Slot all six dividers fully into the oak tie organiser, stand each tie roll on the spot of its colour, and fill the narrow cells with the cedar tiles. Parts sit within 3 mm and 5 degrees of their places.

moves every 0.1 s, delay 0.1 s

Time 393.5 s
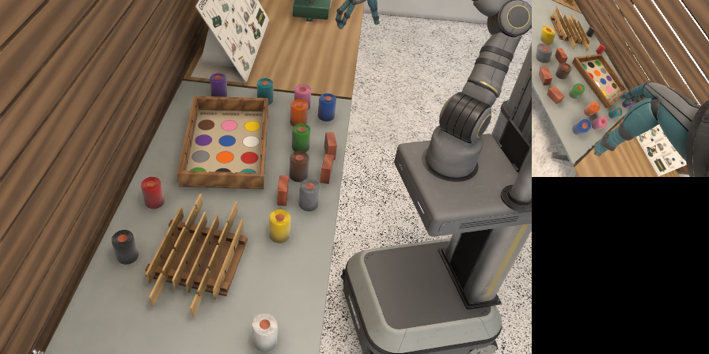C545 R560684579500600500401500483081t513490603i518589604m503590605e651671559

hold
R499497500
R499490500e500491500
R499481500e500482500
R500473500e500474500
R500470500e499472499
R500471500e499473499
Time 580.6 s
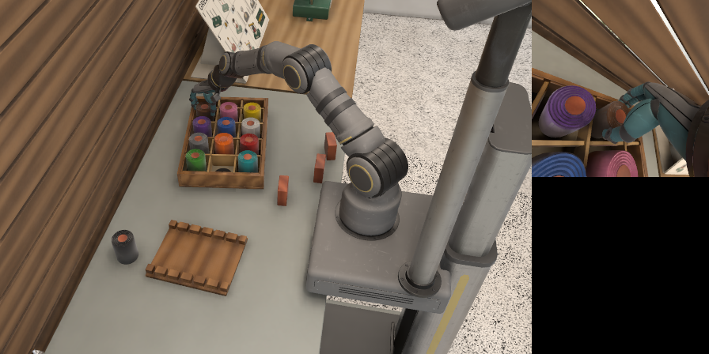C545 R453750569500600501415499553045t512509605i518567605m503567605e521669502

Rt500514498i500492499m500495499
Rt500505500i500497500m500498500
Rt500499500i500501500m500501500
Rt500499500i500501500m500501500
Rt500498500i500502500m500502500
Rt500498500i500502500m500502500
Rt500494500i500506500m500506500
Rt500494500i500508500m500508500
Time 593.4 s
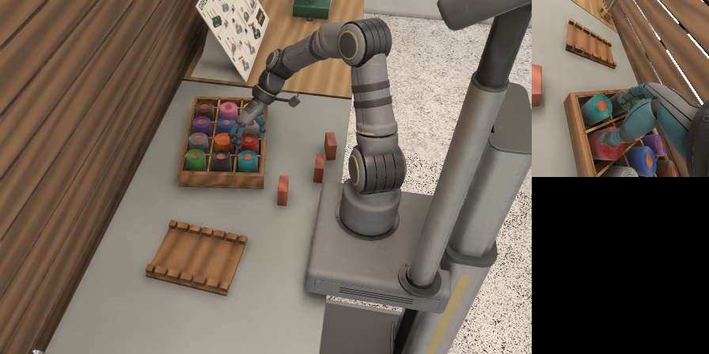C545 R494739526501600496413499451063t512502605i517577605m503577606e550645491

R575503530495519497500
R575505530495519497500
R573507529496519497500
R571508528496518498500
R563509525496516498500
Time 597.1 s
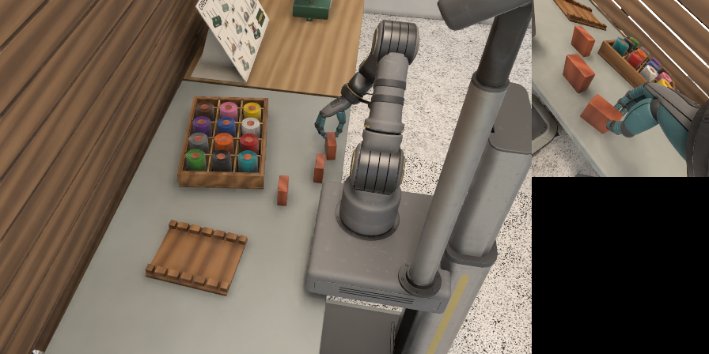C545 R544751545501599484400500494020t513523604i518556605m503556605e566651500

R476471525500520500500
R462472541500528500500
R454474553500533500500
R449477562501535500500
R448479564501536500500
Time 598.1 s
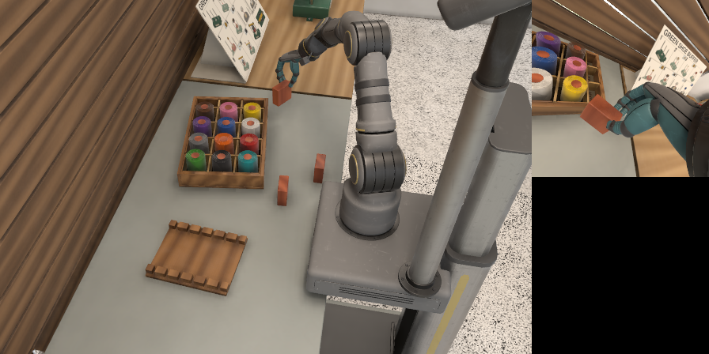C545 R512732581489599488431501572020t513523604i518556605m503556605e550652501

R469490490501545500500
R472494490501541500500
R475498495501536500500
R479505501501527500500
R484510504502518499500
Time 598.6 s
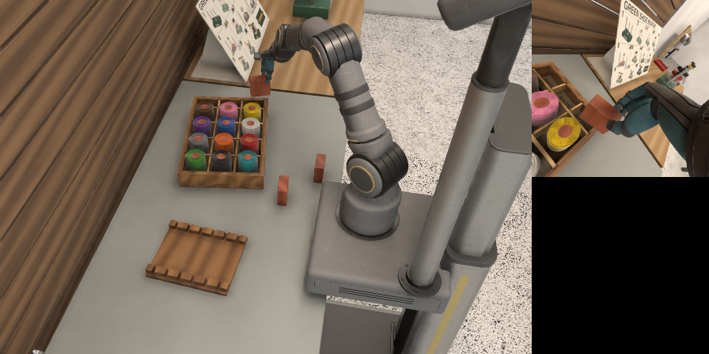C545 R497729580484599497492501600020t513523604i518556605m503556605e527650487

R491510504501510500500
hold
R499501501500501500500
hold
R500500500
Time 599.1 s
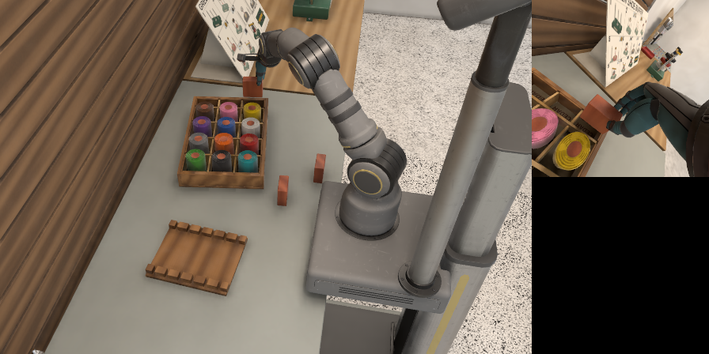C545 R494731582484599500504500600020t513523604i518556605m503556605e522654486

hold
hold
hold
R501501500
hold
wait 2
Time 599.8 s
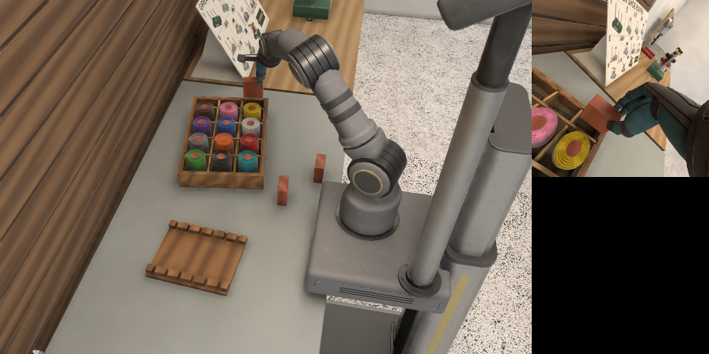C545 R494732581484599500504500600020t513523604i518556605m503556605e522654486

R500503500500499501500
R500507500501498502500
R500515500
R500522500501498501500
R500530500
R500533500
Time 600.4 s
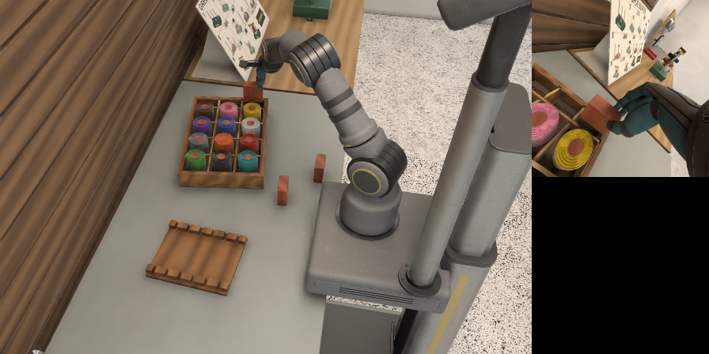C545 R494738582483598501501499600020t513523604i518556605m503556605e523655489

R500531500
R500527500
R499521500
R500515500
R500508500
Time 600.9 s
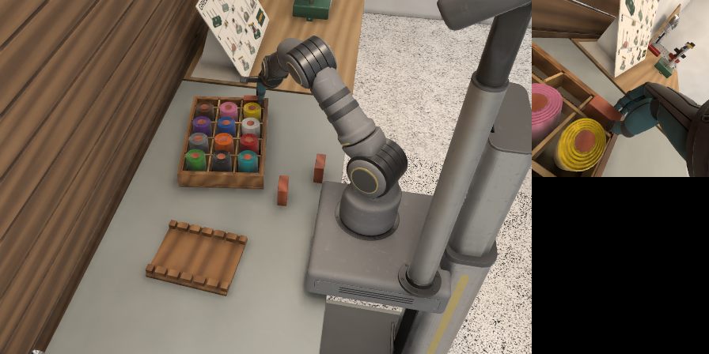C545 R494749582482598501501499600020t513523604i518556605m503556605e522658493

Rt502516495m501493497
hold
hold
hold
hold
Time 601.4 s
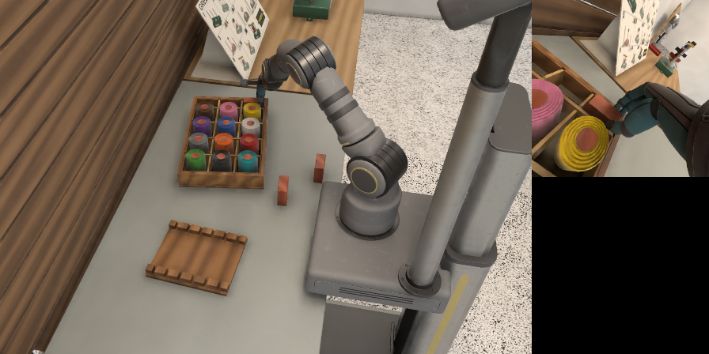C545 R494751582482598501501499600020t514523604i518555605m504555605e522659494

R499500500
hold
R499499500
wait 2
Rt500508498i500495499m500497499
Rt501500500i500499500m500499500
Rt500499500i500501500m500501500
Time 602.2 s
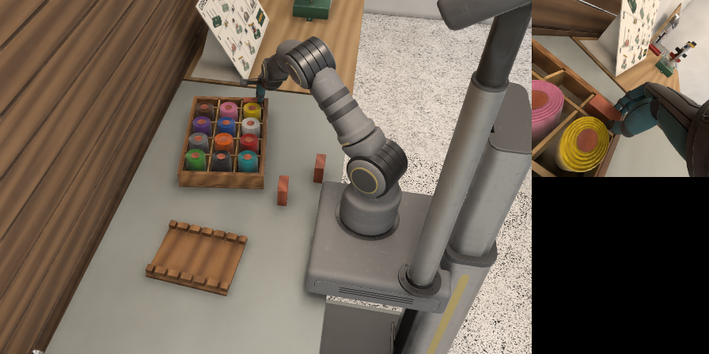C545 R494750582482598501501499600020t514523604i518556605m504555605e521659493

Rt500499500i500502500m500502500
Rt500499500i500503500m500503500
Rt500498500i500503500m500503500
Rt500497500i500503500m500503500
Rt499497500
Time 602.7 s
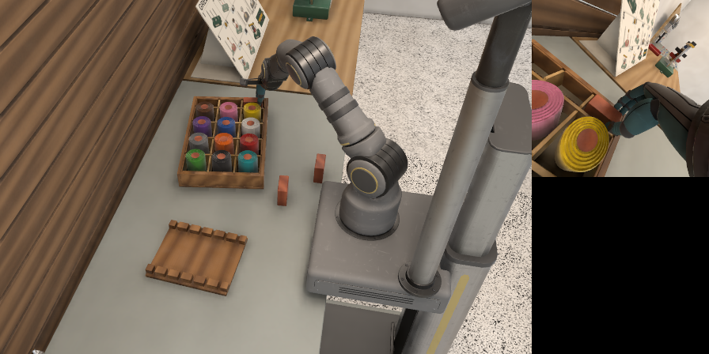C545 R494750582482598501501499600027t514520605i518559605m504559605e522659493

Rm500502500
hold
R500495500
R500486500
R500478498500501500500
R501475494500503500500
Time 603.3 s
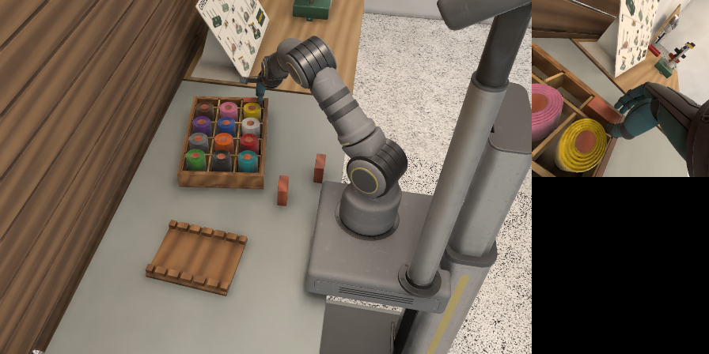C545 R494748582482598501501499600031t513518605i518561605m504561605e522659493

R502478483500509500500
R505483469499516499500
R508488452499525499500
R511492439499532499500
R512494430500538499500
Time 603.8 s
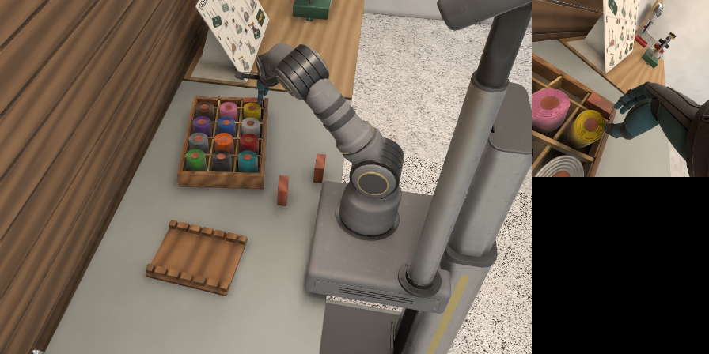C545 R496740570483599504522500598031t513518605i518561605m504561605e516655479

R513496425500541499500
R513498422500542499500
R514500421500543499500
R514502421500543499500
R514505421500543499500
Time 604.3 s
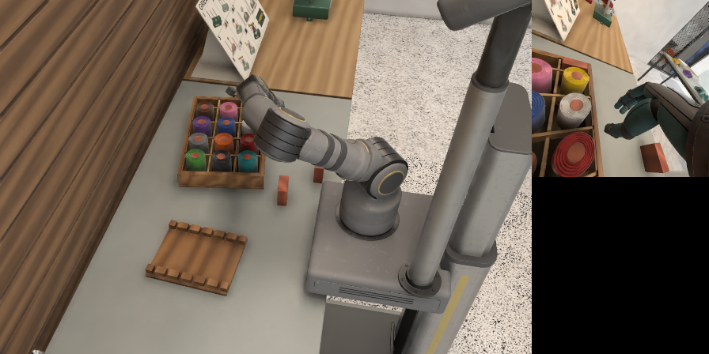C545 R501739538488599512573500568031t513518605i518561605m504561605e506665443

R514507422499543499500
R514508423498542499500e513521461
R513509428498539499500
R511510436498534499500
R509510449499528499500
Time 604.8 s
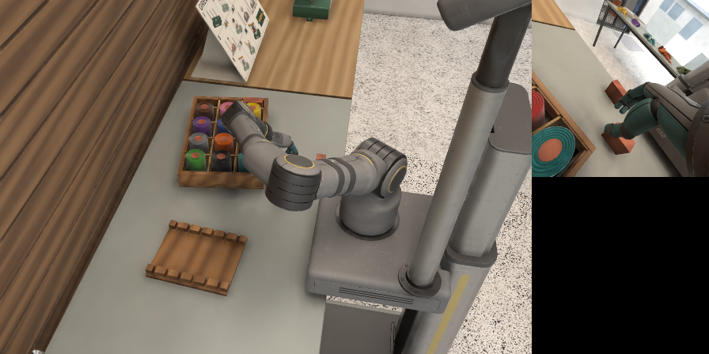C545 R507741505497599517599500514031t513518605i518561605m504561605e511675422

R507511462499521499500
R505510475499514500500
R503507487499508500500
hold
hold
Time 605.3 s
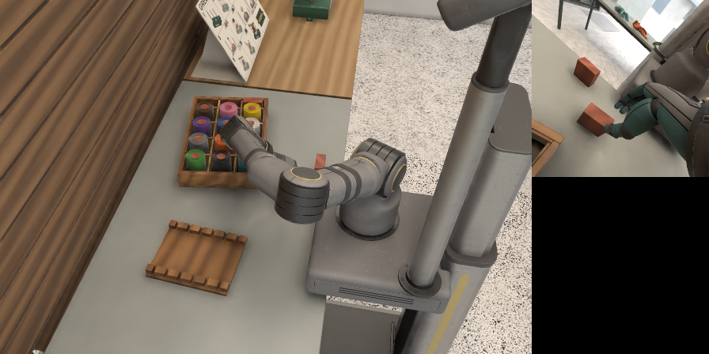C545 R509745491502599516599500488031t513518605i518561605m504561605e514677416

hold
R500509501499499500500t499498500i500502500m500502500
R500517501t499497500i500503500m500503500
R500522501
R500519500t500498500
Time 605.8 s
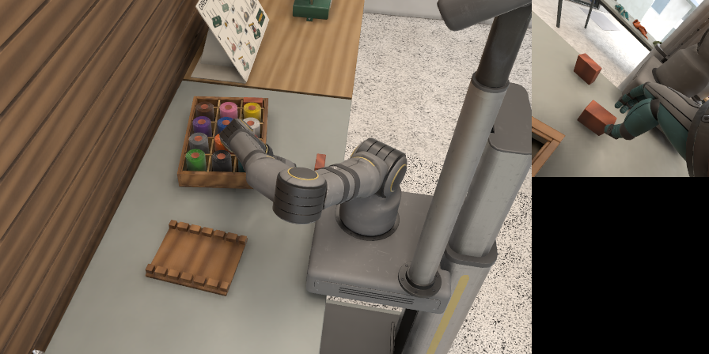C545 R509750492502599515599500489035t513515605i518563605m504564605e513679417

R500512500
hold
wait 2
Rt500504500i500497500m500497500
Rt500506500i500494500m500495500
Rm500495500
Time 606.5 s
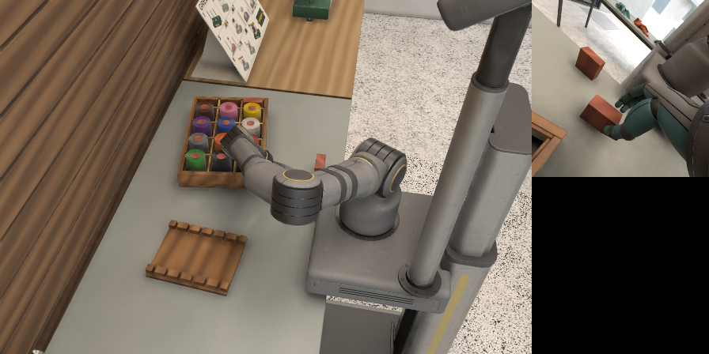C545 R509753491502599515599500489034t513516605i518563605m504563605e512680417

Rt500505500i500494500m500495500
Rt500505500i500494500m500495500
Rt500505500i500494500m500495500
Rt500500499i500499500m500495500
Rt500504499i499497499m500499499
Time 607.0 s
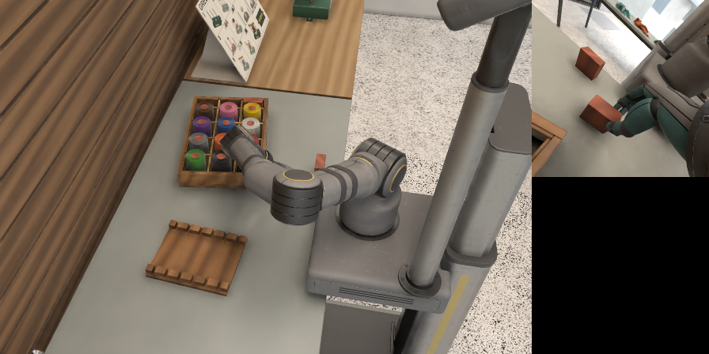C545 R509753491502599515599500489022t513521605i518556606m504556606e512680417

Rt501511497i499493497m500498498
Rt501518495i499489497m500497498
R500498501t502518495i500489497m500495498
R500490501
R499479503500499500500
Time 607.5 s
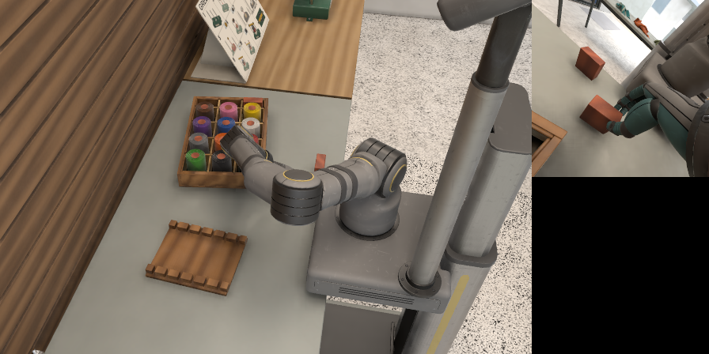C545 R509752492502599515599500489020t513523604i518555606m503556605e512680417

R496466510500495500500
R492458521500489500500
R486456537500480500500
R481460552500473500500
R477467564501467500500
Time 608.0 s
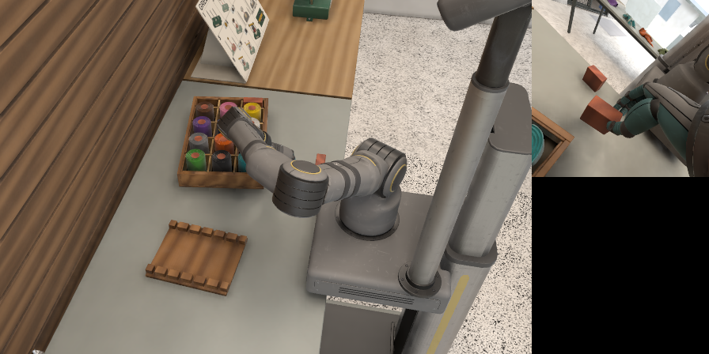C545 R506737500499599515600500504020t513523604i518555606m503556605e513673421

R475474570501464500500
R473481573501462500500
R473486574501461500500
R472490575501461500500
R473493575501460500500
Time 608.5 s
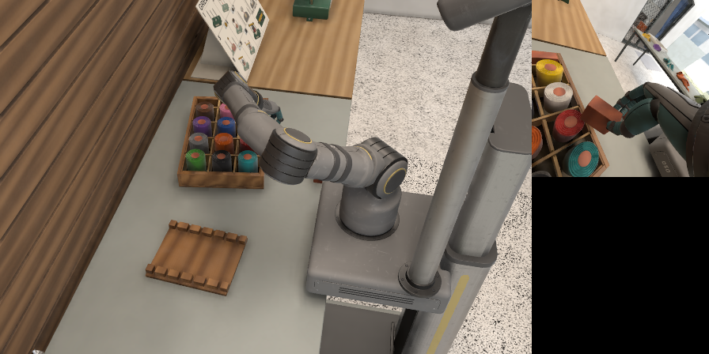C545 R496728527492599513587500550020t513523604i518555606m503556605e508667434

R472497575501460501500
R472500575501460501500
R472502574501461501500
R473504572501463501500
R476507564501467502500
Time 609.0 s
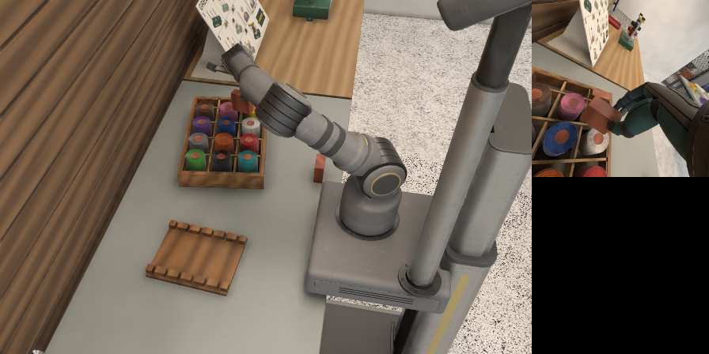C545 R484727562487599505540500592020t513523604i518555606m503556605e508660466

R479509554501472502500
R484511540500479502500
R489511528500485501500
R493509515
R496505506500496501500
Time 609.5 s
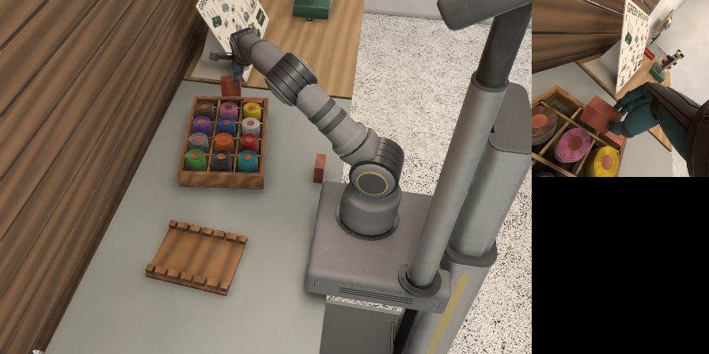C545 R477730582485599500506500600020t513523604i518555606m503556605e512663485

R498502501
hold
R500500500501500501500
hold
hold
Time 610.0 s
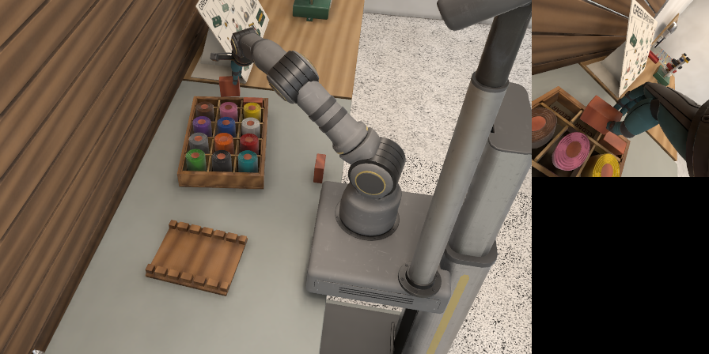C545 R476731582484599500504500600020t513523604i518555606m503556605e512663486

hold
R500503500499501501500
R500506500499502502500
R500510500499502503500
R500513500500502503500
R501519500
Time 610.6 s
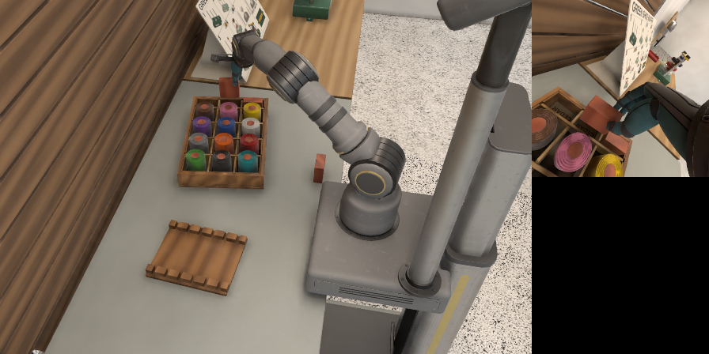C545 R476733582482598500505500600020t513523604i518555606m503556605e512663486

R501525500500501501500
R500529500
R500530500
R500527500
R500523500
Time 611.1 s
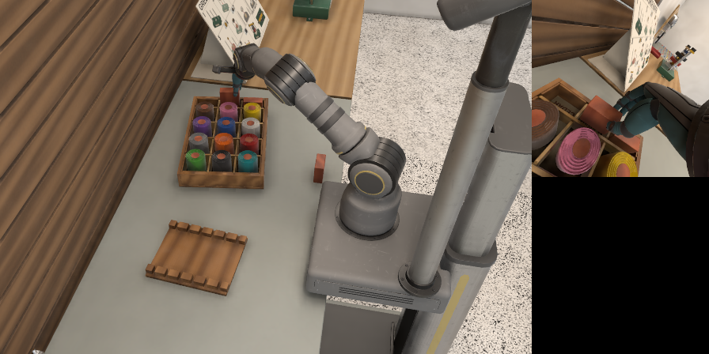C545 R476744582480598501507501600020t513523604i518555606m503556605e510667488

R500517500
R500512500
R500506500
hold
hold
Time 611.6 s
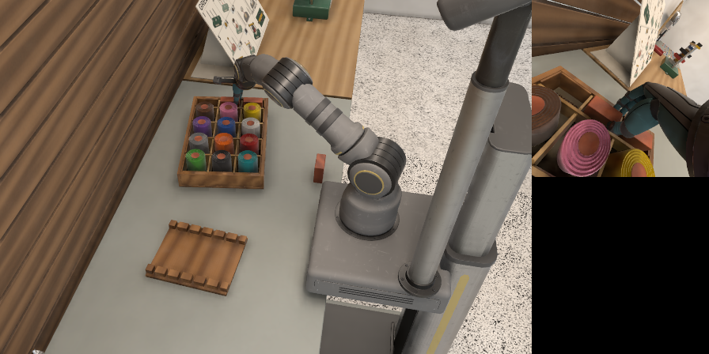C545 R476751582480598501507500600020t513523604i518555606m503556605e510669490

R500501500t502512497i499491497m500497499
Rt501504499i500497499m500499500
Rt500499500i500501500m500501500
Rt500499500i500502500m500502500
Rt500499500i500502500m500502500
Rt500498500i500502500m500503500
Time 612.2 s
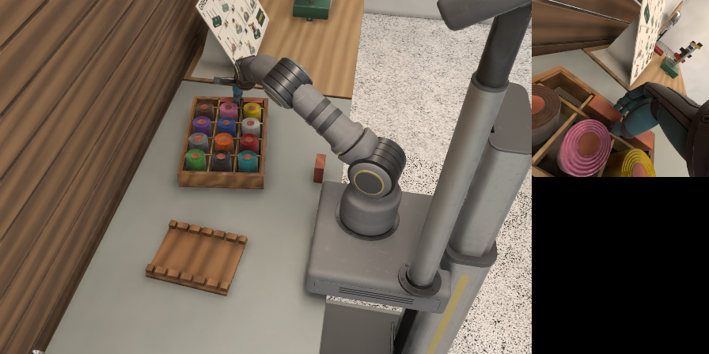C545 R476751582480598501507501600024t513520604i518557606m503557605e510670490

Rt500496500i500504500m500505500
R500500500i500503500m500505500
Rt500498500m500506501
hold
R500498500
R500490500
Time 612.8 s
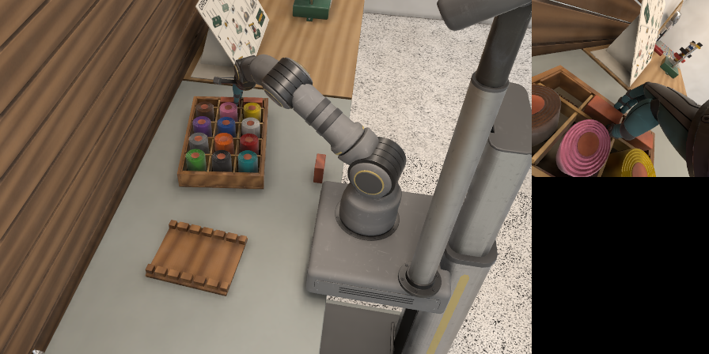C545 R476751582480598501507500600031t513517604i518560606m503562605e510669490

R500480500
R504473496500497500500i500502500m500498500
R510473492500493500500i500501500
R523479486499483500500
R534485483499474499500e555458511
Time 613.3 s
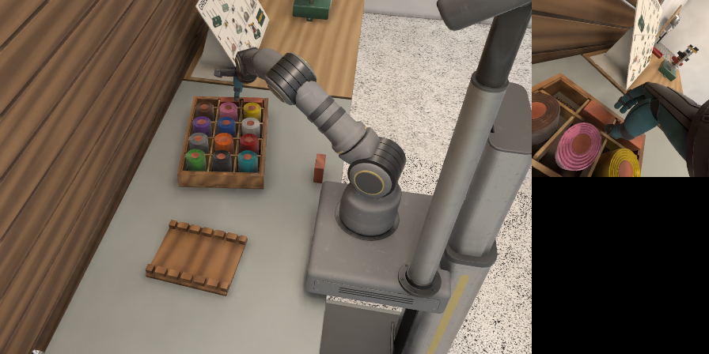C545 R478742581480598500502500600032t512517604i518561606m503562605e515661488

R541491483500464499500e570462521
R543494483501459499500
R547497477501459499500
R552498466501461499500
R555500452501465500500
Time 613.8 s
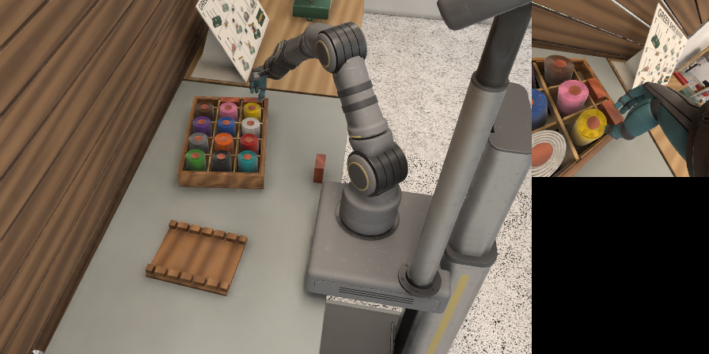C545 R494739573484598491456501590032t513517604i518561606m503561605e540650495

R556502442500469500500
R556504436500472500500
R555505434500475500500
R555506434500476500500
R554507435499477500500
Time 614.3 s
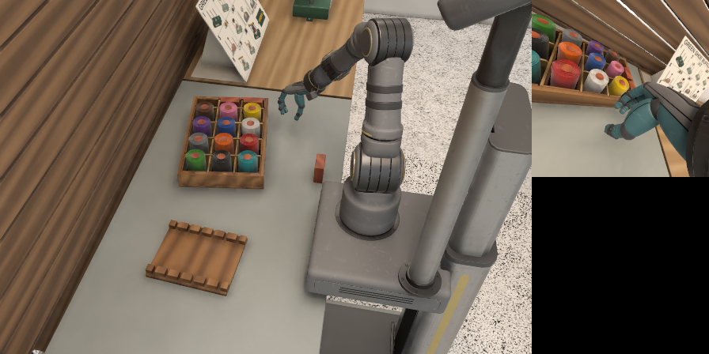C545 R518740549490599488421500561032t513517604i518561606m503561605e558641485

R549508442499478500500
R543509450499479500500
R533509463499483500500
R524510474499487499500
R514507486499492499500
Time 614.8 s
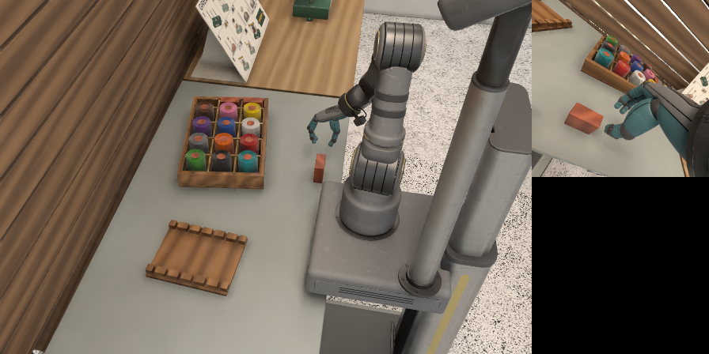C545 R539744524494599486405499532032t513517604i518561606m503561605e562638475

hold
R502501498
hold
hold
R494499501500497500500t500498500i499503500m500503500
R488499502500495500500
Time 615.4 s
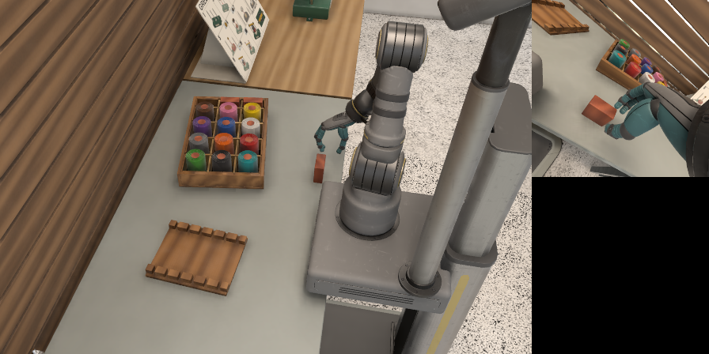C545 R542745521496599485404500527032t513517604i518561606m503561605e562638476

R483500502500493500500
R484501501500493500500i500501500
R489501501t500499500
hold
hold
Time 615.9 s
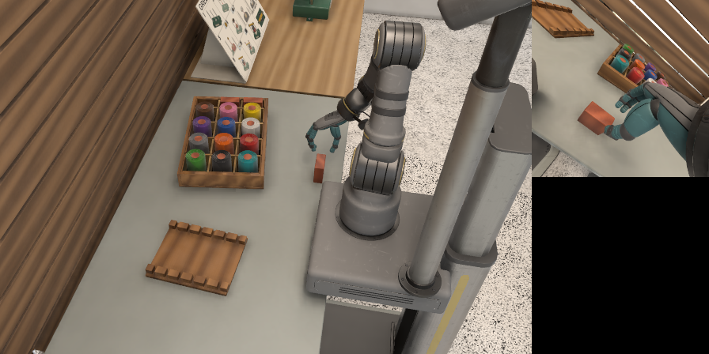C545 R536745522497599485402500518036t512515604i517564606m503564605e561639478

hold
R500509500
R500517500
R500522500
R500519500
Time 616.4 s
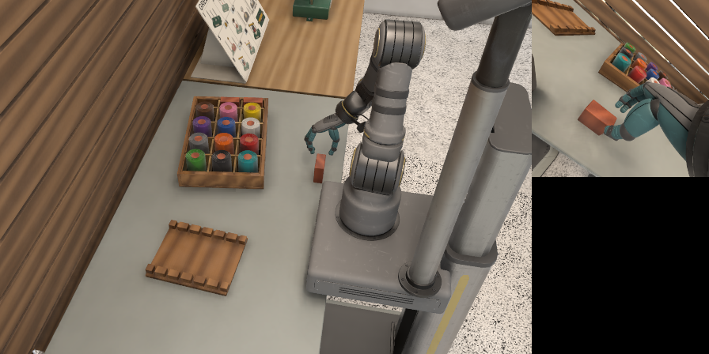C545 R536749522497599485402500518037t512515604i518564606m503564605e562640480

R500512500
R500506500
hold
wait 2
Rt500505500i500494500m500495500
hold
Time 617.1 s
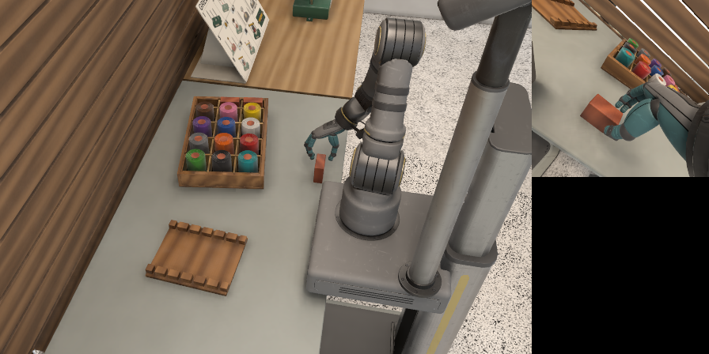C545 R536753522497599485402500518037t512515604i518564606m503564605e564642484

Ri500494500m500495500
Rt500504500i500494500m500495500
Rt500504500i500494500m500495500
Rt500504500i500494500m500495500
Rt500499500i500499500m500495500
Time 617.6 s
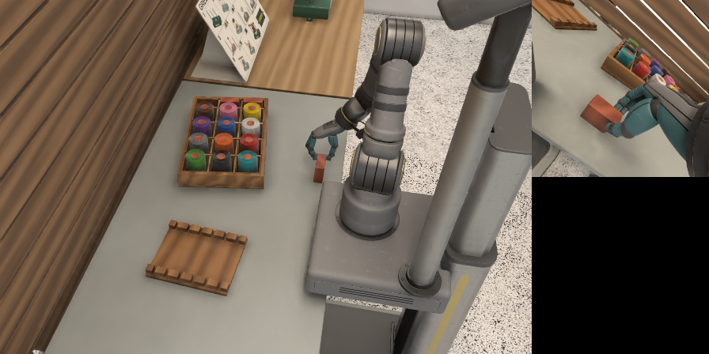C545 R536753522497599485402500518024t512520605i518556606m503557605e563641484

Rt500503500i500496499m500499500
Rt501510498i500492498m500498499
Rt502518495i500489496m500497498
R499494500t502519495i499489496m500496498
R498483501t502519495i499487496m500494498
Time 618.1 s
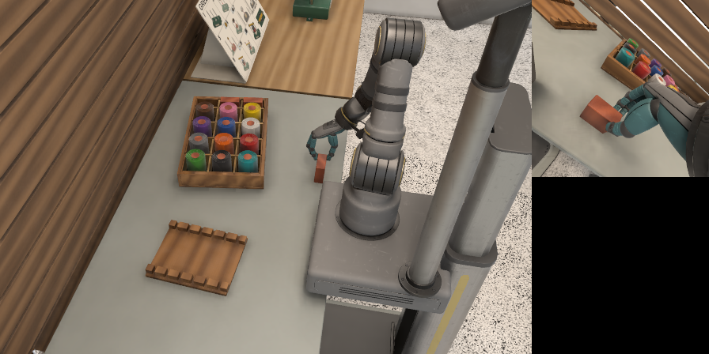C545 R536753522497599485402500518020t513521605i518554606m503555605e563641484

R493470506500503500500
R483461514500508500500
R470459527500514500500
R456463540500519500500
R447470550500522500500
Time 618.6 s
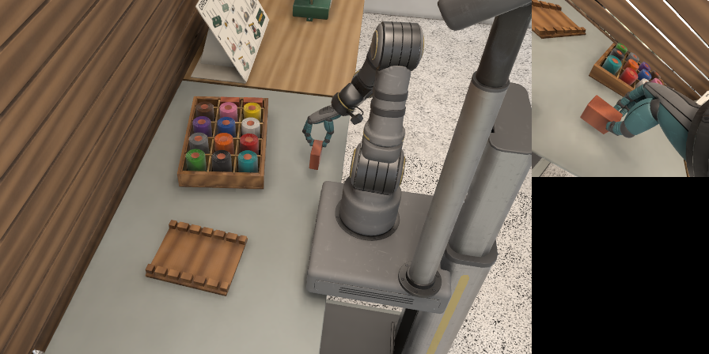C545 R530739528496599485404501528020t513522605i518554606m503554605e559638475

R441477556500523501500
R439482559500523501500
R438486560500523501500
R438489560501524501500
R437491559501525501500
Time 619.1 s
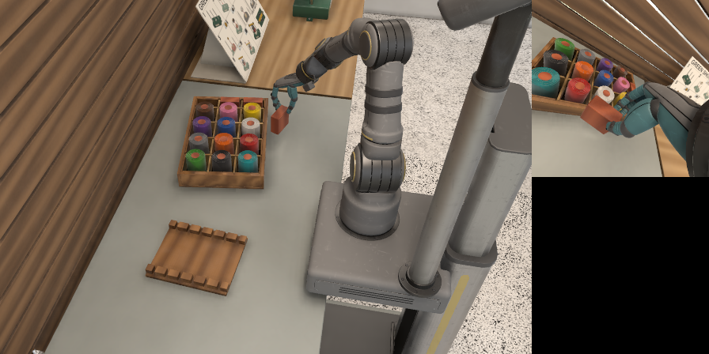C545 R508730550492599486417501556020t513522605i518554606m503554605e555641483

R437493555501529500500
R436494549501533500500
R438497539501538500500
R442499527501542500500
R448502520502542500500
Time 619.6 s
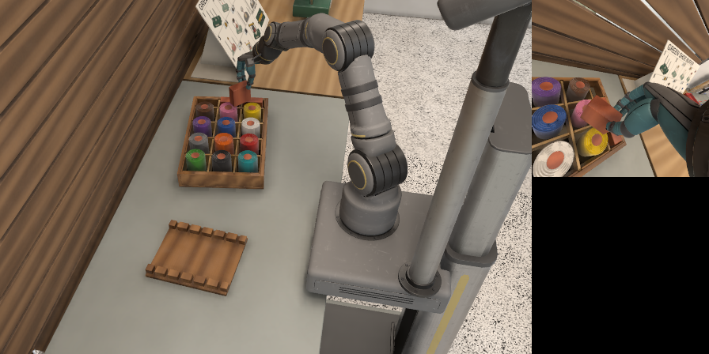C545 R481727573487599490449502586020t513522605i518554606m503554605e537649493

R452505518502538499500
R459508518502531499500
R468512517502522499500
R479512512502513500500
hold
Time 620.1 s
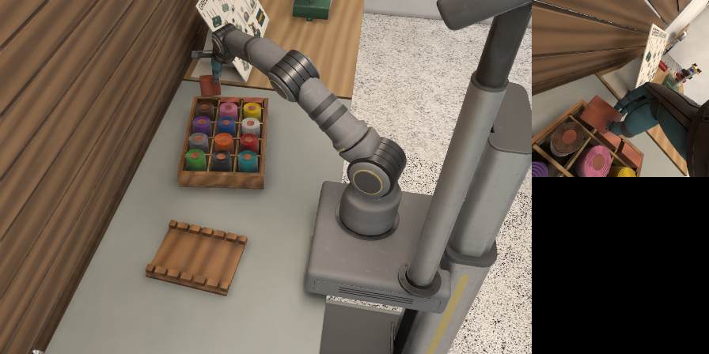C545 R460730582484599499501501600020t513522605i518554606m503554605e510670491

R497503502501502500500
hold
hold
hold
hold
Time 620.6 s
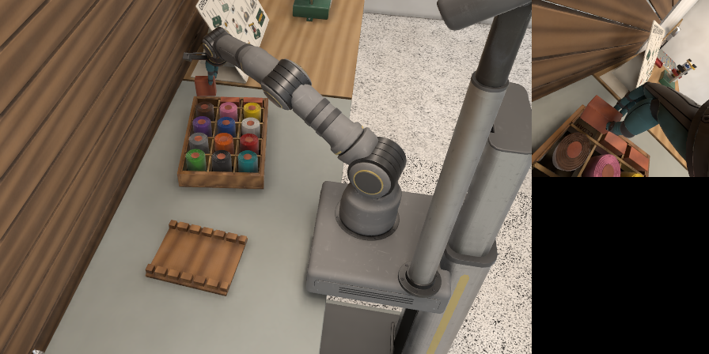C545 R458731583484599501504500600020t513522605i518554606m503554605e509671491

R501505501499500502500
R501511502499501503500t501518495
R501520502
R500526501
R500531500
R500532500
